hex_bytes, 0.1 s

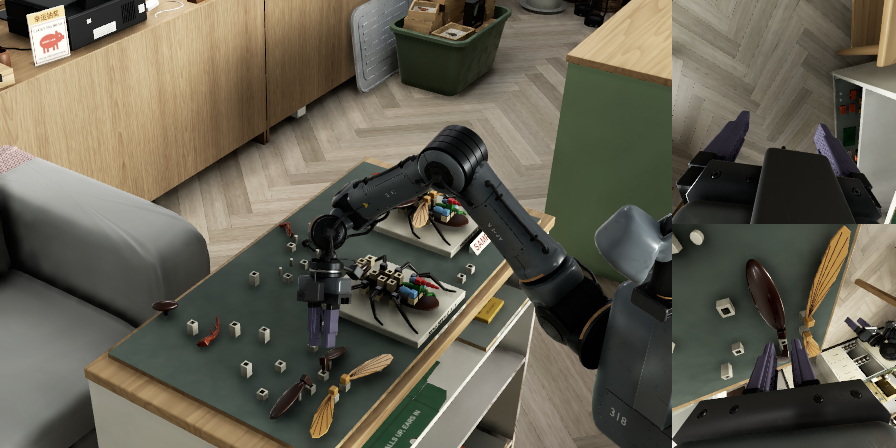R -4 1181 1440, -3 85 -53, 84 -26 -47, 23. L 196 1404 930, 0 100 0, -55 0 84, 94. Base. Camera 2110, 1 54 84, 100 -2 0

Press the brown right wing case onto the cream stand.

800800800800800800C29800800800800800800000800800800
